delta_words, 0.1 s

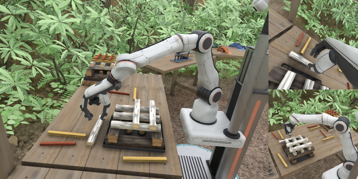R -149 507 764, 2 100 0, -100 2 9, 38, tips 21 37 177, 33 96 178, 9 97 178, -14 57 94, -31 56 84. Base. Camera 600, 3 42 91, 100 -6 0

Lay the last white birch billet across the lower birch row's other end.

R left 1 down 23 near 1 tipleft 1 close 1t500500500i500500500m500500500l501499500
